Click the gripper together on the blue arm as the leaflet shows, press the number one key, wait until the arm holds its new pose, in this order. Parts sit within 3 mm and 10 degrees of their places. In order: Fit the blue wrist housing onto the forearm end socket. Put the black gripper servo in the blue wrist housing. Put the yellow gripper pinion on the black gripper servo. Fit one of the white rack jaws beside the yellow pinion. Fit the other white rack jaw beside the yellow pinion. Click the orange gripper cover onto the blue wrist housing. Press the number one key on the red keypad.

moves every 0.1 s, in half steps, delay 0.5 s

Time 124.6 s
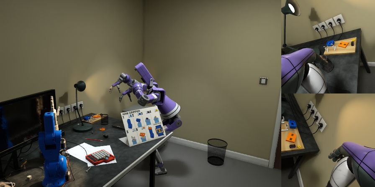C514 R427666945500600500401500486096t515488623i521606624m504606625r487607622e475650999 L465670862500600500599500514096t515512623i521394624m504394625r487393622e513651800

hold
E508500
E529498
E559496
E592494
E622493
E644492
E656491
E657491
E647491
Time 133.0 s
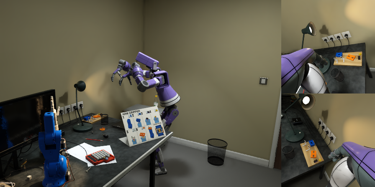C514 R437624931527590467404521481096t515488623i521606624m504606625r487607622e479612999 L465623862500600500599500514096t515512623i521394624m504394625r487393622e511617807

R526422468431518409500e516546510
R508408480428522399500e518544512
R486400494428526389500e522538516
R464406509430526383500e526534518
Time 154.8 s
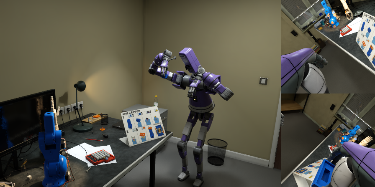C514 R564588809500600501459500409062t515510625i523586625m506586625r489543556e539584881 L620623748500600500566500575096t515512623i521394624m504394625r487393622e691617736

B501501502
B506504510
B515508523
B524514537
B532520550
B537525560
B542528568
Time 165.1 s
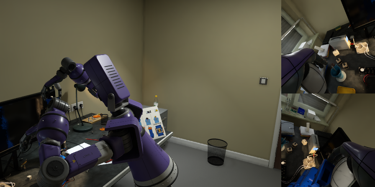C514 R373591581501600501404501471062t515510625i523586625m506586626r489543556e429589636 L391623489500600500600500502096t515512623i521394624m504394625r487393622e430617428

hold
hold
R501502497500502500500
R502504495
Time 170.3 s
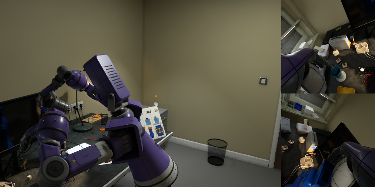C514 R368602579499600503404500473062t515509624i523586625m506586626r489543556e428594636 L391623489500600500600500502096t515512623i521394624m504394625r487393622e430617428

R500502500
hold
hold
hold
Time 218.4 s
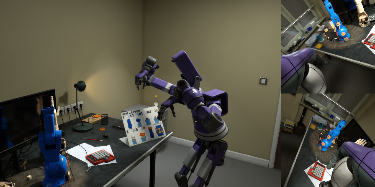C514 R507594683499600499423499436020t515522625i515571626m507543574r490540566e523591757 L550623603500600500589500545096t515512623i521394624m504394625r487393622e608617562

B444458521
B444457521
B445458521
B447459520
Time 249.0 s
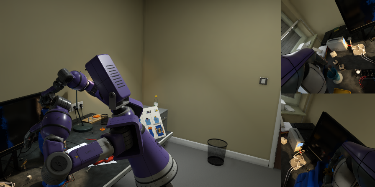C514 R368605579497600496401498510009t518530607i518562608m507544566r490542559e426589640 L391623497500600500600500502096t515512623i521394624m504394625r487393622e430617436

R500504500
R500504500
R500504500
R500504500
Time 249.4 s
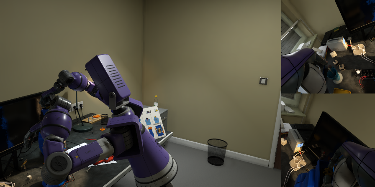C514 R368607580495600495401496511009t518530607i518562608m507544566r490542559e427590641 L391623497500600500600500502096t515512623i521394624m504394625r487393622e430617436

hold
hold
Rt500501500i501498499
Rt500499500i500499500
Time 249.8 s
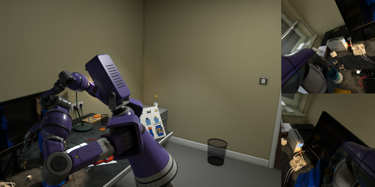C514 R368608580495600495401496510009t518530607i518562608m507544566r490542559e427591641 L391623497500600500600500502096t515512623i521394624m504394625r487393622e430617436

Ri500501500
Rt500498500i500502500
Rt500497500i500503499
Rt500496501i500503500
Ri499502500
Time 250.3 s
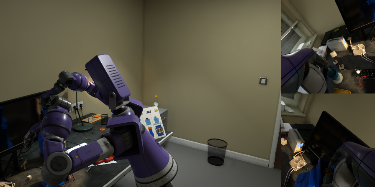C514 R368608580495600495401496510009t518530607i518562608m507544566r490542559e427591641 L391623497500600500600500502096t515512623i521394624m504394625r487393622e430617436

Rt499496501
Rt499496501
Rt499496501
R500500500
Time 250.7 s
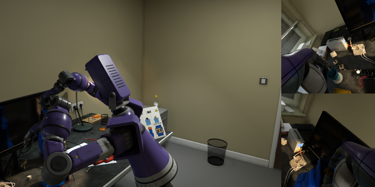C514 R368608580495600495401496511010t518529606i518565608m507544566r490542559e427591641 L391623497500600500600500502096t515512623i521394624m504394625r487393622e430617436

R500494500
R504480500t500497501
R507464501t500500501i500501500m500500502r500499501
R521456501t500503500m500499504r500499504
R541458503m500500505r500499505
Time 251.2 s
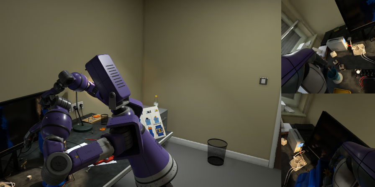C514 R368607580495600495401496511014t517526606i517566608m507544566r490542559e427591641 L391623497500600500600500502096t515512623i521394624m504394625r487393622e430617436

R564466505m500500505r500499505
R580478507t500501499m500500504r500499504e531486523
R583486508e533486524
R574490507i500499499
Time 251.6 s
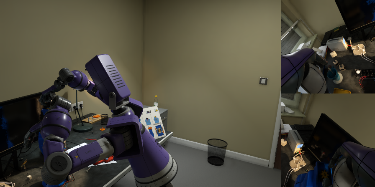C514 R369603580495600495401496510017t517524607i517567608m507544567r490542559e427589640 L391623497500600500600500502096t515512623i521394624m504394625r487393622e430617437

R562492504
R546494503
R532494503
hold
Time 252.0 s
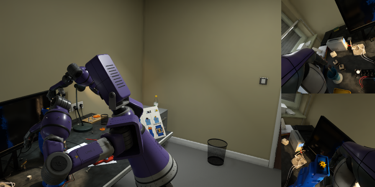C514 R382597581495600495401495511014t517527607i517567608m507544573r490540565e431586643 L391623497500600500600500502096t515512623i521394624m504394625r487393622e430617436

hold
hold
hold
B498499501
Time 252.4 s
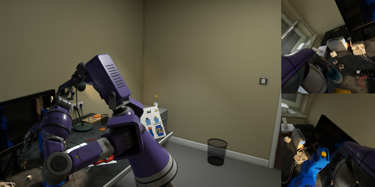C514 R394595582495600495401495511013t517527606i517567607m507543574r490540566e436584647 L391624497500600500600500502096t515512623i521394624m504394625r487393622e430617436

B496498502
B492496504
R503500501 B489494505
B486493507
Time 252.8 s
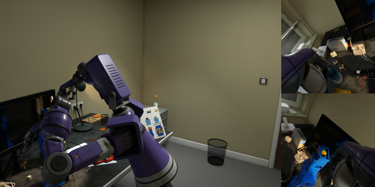C514 R395595582495600495401496511013t517527606i517567607m507543574r490540566e436584647 L391623497500600500600500502096t515512623i521394624m504394625r487393622e430617436

B483492509
B479490511
B476488512
B473486514
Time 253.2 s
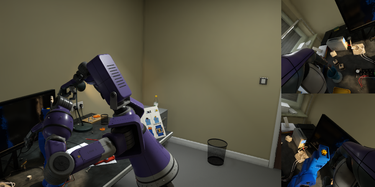C514 R397595582495600495401496510013t517527606i517567607m507543574r490540566e437584647 L394624497500600500600500503096t515512623i521394624m504394625r487393622e432617437

B471485515
B468483517
B465482518
B462480520
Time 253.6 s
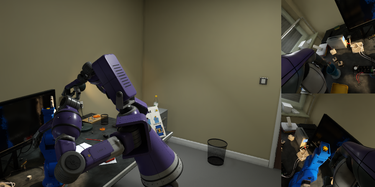C514 R403595583496600495400496507013t517527606i517567607m507543574r490540566e442584649 L402624498500600500600500505096t515512623i521394624m504394625r487393622e442617439

B459479521
B456478523
B454476524
B452475525
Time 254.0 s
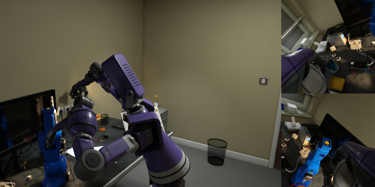C514 R414595586496600495400496502013t517527606i517567607m507543574r490540566e449584653 L417624501500600500600500510096t515512623i521394624m504394625r487393622e458617443

B450474525
B447473527
B445471529
B443470530
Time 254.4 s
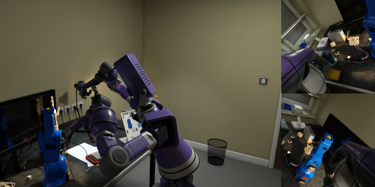C514 R428595590496600494400496496013t517527606i517567607m507543574r490540566e459584659 L437624505500600500599500516096t515512623i521394624m504394625r487393622e480617450

B442469530
B439468531
B438467532
B436466533
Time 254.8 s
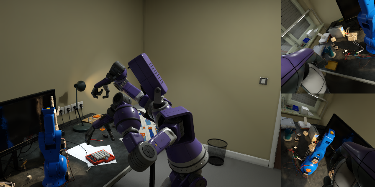C514 R445595596497600494401496489013t517527606i517567607m507543574r490540566e470584667 L460624512500600500597500524096t515512623i521394624m504394625r487393622e508617460

B436466534
B435466534
B433464535
B433464535
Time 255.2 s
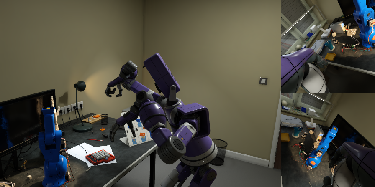C514 R465595605497600494402496480013t517527606i517567607m507543574r490540566e483584678 L487624523500600500595500532096t515512623i521394624m504394625r487393622e539617475

B432464535
B430463536
B430463536
B429462537
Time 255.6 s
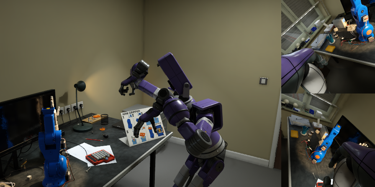C514 R486595617498600494405496470013t517527606i517567607m507543574r490540566e496584691 L516624537500600500591500541096t515512623i521394624m504394625r487393622e572617495

B429462537
B429462537
B429462537
B429462537
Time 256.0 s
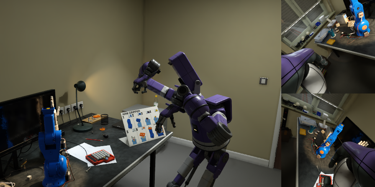C514 R506595632498600493408496461013t517527606i517567607m507543574r490540566e509584706 L544623556500600500586500550096t515512623i521394624m504394625r487393622e604617519

B429462537
B431463536
B431463536
B432464536
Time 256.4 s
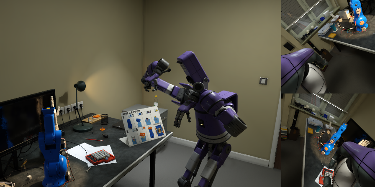C514 R525595649499600493413496451013t517527606i517567607m507543574r490540566e520584724 L572623578500600500580500559096t515512623i521394624m504394625r487393622e635617547

B431464536
B433465534
B435465533
B436466533
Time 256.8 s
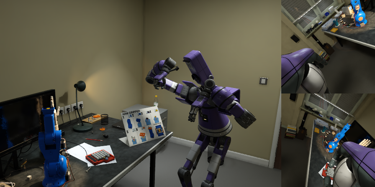C514 R542595668500600493419496442013t517527606i517567607m507543574r490540566e529584742 L596623602500600500574500568096t515512623i521394624m504394625r487393622e662617578

B438467533
B439468532
B441469531
B442469530
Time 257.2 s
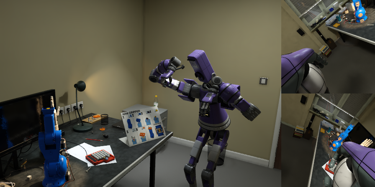C514 R557595688500600493425496434013t517527606i517567607m507543574r490540566e536584760 L617623628500600500566500575096t515512623i521394624m504394625r487393622e685617611

B444470529
B445471528
B448473527
B451475525
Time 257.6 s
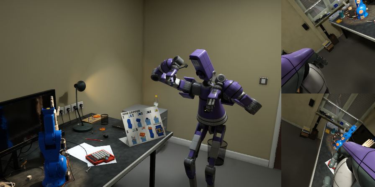C514 R568595707501600493431496427013t517527606i517567607m507543574r490540566e541584777 L634623653500600500559500581096t515512623i521394624m504394625r487393622e703617643

B453476525
B456477523
B457478522
B460479520
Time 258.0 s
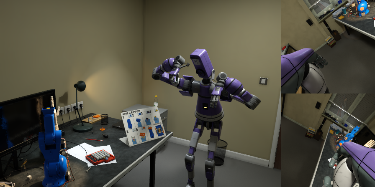C514 R577595726502600493438496422013t517527606i517567607m507543574r490540566e544584793 L646623677500600500552500585096t515512623i521394624m504394625r487393622e717617673

B463481519
B466483518
B469485516
B472486515
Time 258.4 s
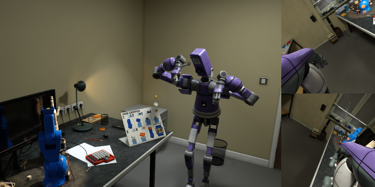C514 R583595741502600493443496418013t517527606i517567607m507543574r490540566e545584807 L656623697500600500546500589096t515512623i521394624m504394625r487393622e726617699

B475487513
B478488511
B481490509
B484492508
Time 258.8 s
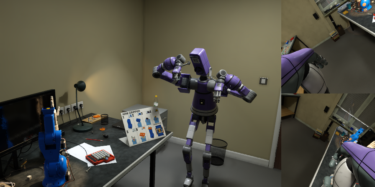C514 R586595754502600493448496415013t517527606i517567607m507543574r490540566e546584818 L662623714500600500541500591096t515512623i521394624m504394625r487393622e733617720

B487494507
B491496505
B494497503
hold
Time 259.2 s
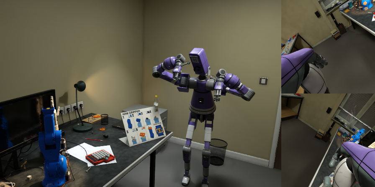C514 R589595762503600494451496413013t517527606i517567607m507543574r490540566e546584825 L665623725500600500538500593096t515512623i521394624m504394625r487393622e736617735

B500497499
B504492495
B508485490
B511479485
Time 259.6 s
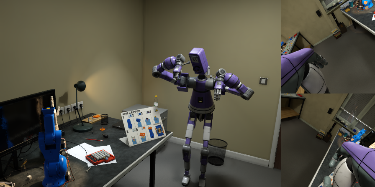C514 R590595766503600494452496412013t517527606i517567607m507543574r490540566e546584829 L667623730500600500536500593096t515512623i521394624m504394625r487393622e738617743

B513473480
B515469477
B517466475
B518464475
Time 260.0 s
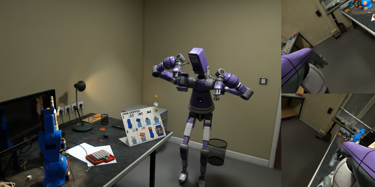C514 R588594767502600494452496412013t517527606i517567607m507543574r490540566e544584830 L665623730500600500537500593096t515512623i521394624m504394625r487393622e736617743

B518463474
B518463473
B517465474
B516469477
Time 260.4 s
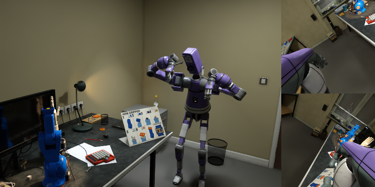C514 R570595771502600493447496415013t517527606i517567607m507543574r490540566e532584835 L645623730500600500542500591096t515512623i521394624m504394625r487393622e719617738

B513474481
B511479485
B508485489
B505491494
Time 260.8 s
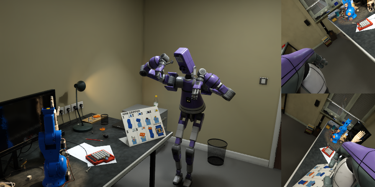C514 R547595777502600493440496420013t517527606i517567607m507543574r490540566e515584844 L619623730500600500549500587096t515512623i521394624m504394625r487393622e694617734

hold
B500499500
B500499499
B501498498
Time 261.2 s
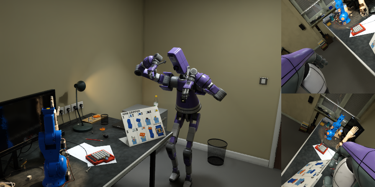C514 R532595782502600493436496423013t517527606i517567607m507543574r490540566e502584852 L601623732500600500554500584096t515512623i521394624m504394625r487393622e674617731

B502497497
B502495497
B503494496
B503494496
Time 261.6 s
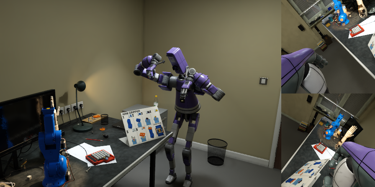C514 R530595783501600493436496423013t517527606i517567607m507543574r490540566e499584853 L599623732500600500554500584096t515512623i521394624m504394625r487393622e670617731

B503494495
B504493495
B504492494
B504492494
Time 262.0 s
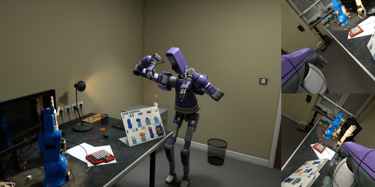C514 R528595784501600493435496424013t517527606i517567607m507543574r490540566e498584854 L596624733500600500555500584096t515512623i521394624m504394625r487393622e668617731

B504492494
B505491494
B505490493
B505490493
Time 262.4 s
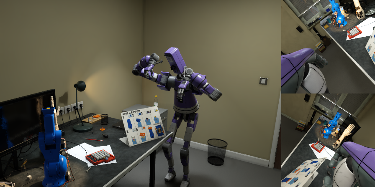C514 R524595786501600493434496425013t517527606i517567607m507543574r490540566e495584856 L592623733500600500556500583096t515512623i521394624m504394625r487393622e664617730

B505490493
B505490493
B505490493
B505490493
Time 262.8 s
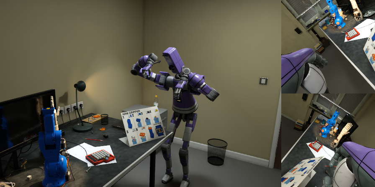C514 R519595788501600493433496426013t517527606i517567607m507543574r490540566e491584859 L586623734500600500558500582096t515512623i521394624m504394625r487393622e658617730

B505490493
B505491493
B505491493
B505491493
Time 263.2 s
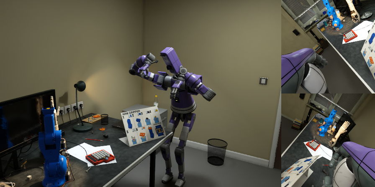C514 R513595790501600493431496427013t517527606i517567607m507543574r490540566e487584862 L578623736500600500559500581096t515512623i521394624m504394625r487393622e651617730

B505491493
B504492494
B504492495
B504493495
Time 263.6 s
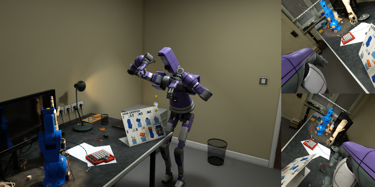C514 R507595793501600493430496429013t517527606i517567607m507543574r490540566e483584865 L572623737500600500561500579096t515512623i521394624m504394625r487393622e644617730

B503494495
B503495496
B503495496
B502495497
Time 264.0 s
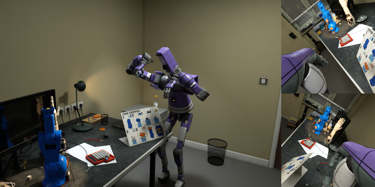C514 R502595796501600493428496430013t517527606i517567607m507543574r490540566e479584868 L565623738500600500562500578096t515512623i521394624m504394625r487393622e637617729

B501496498
B501498498
B501499499
hold
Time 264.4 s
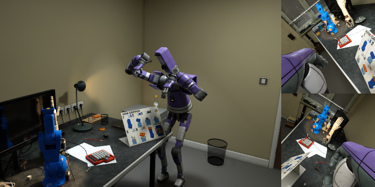C514 R499595797501600493428496431013t517527606i517567607m507543574r490540566e477584870 L561623739500600500563500577096t515512623i521394624m504394625r487393622e633617730

hold
hold
hold
hold
